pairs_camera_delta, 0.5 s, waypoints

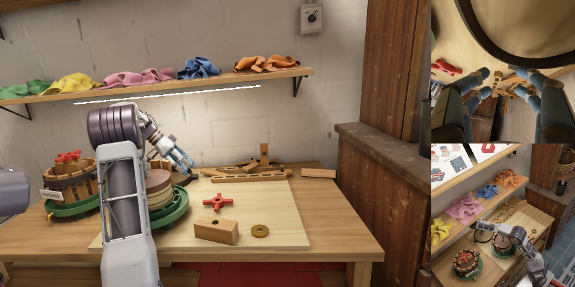R -111 92 987, 71 68 15, -8 -13 99, 42, tips 18 -29 147, 18 29 147, -18 29 146, -18 -29 146. Base. Camera 458, -11 -95 -31

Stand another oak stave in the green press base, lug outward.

position x=+67 y=-4 z=+46 rotation rx=+15.7 ry=+23.9 rz=+9.2 thumb thumb_x=+0 thumb_y=+0 thumb_z=+0 index index_x=+0 index_y=+0 index_z=+0 middle middle_x=+0 middle_y=+0 middle_z=+0 ring ring_x=+0 ring_y=+1 ring_z=+0
